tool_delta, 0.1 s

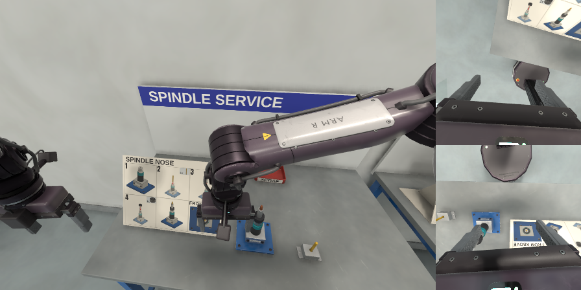R 20 458 238, 0 100 0, -100 0 1, 110. L -371 400 207, 0 100 0, 100 0 3, 110. Base. Camera 714, 0 60 80, 100 0 0

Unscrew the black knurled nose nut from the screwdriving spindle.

R488484502500500513460 L500500500500500500500 B500500500
